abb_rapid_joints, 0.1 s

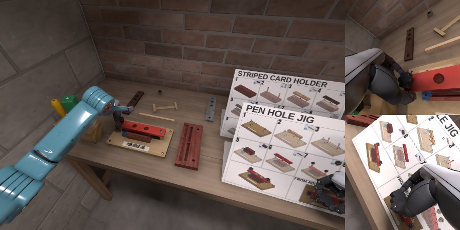R joints -52 44 49 135 65 -59 -4, 268 -427 973, 0 0 -100, 98 17 0, 15, tips 16 26 124, 16 67 125, 7 45 63. L joints 45 26 -37 89 16 -83 47, 585 232 953, 0 0 -100, -97 -26 0, 30, tips 15 -17 125, 15 -80 126, 6 -44 74. Torso joints 381. Base. Head 0 45. Camera 126 0 1440, 71 0 -70, 0 -100 0
T_ROB_R: MoveAbsJ [-52.1,43.9,48.9,135.3,64.5,-59.2,-4.1], vmax, fine, tool0;
T_ROB_R: g_MoveTo 15.3;
T_ROB_R: Set_thumb [15.7,25.5,124.3];
T_ROB_R: Set_index [15.6,66.8,125.1];
T_ROB_R: Set_middle [6.6,44.7,62.6];
T_ROB_L: MoveAbsJ [44.6,25.8,-37.1,89.2,16.0,-82.7,46.7], vmax, fine, tool0;
T_ROB_L: g_MoveTo 30.5;
T_ROB_L: Set_thumb [15.1,-16.5,124.5];
T_ROB_L: Set_index [14.8,-80.3,125.5];
T_ROB_L: Set_middle [6.3,-43.7,73.9];
Set_torso [381.0];
Set_base [0.0,0.0,0.0];
Set_head [0.1,44.8];

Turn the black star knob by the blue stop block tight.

T_ROB_R: g_MoveTo 0.3;
T_ROB_R: Set_thumb [16.4,40.4,120.4];
T_ROB_R: Set_index [17.6,51.6,120.9];
T_ROB_R: Set_middle [6.6,44.7,62.5];
T_ROB_L: MoveAbsJ [46.6,20.8,-37.9,84.9,7.6,-90.3,59.5], vmax, fine, tool0;
T_ROB_L: g_MoveTo 2.7;
T_ROB_L: Set_thumb [16.1,-39.5,119.5];
T_ROB_L: Set_index [16.8,-58.3,121.5];
T_ROB_L: Set_middle [6.3,-43.7,70.9];
Set_base [0.1,0.0,0.0];
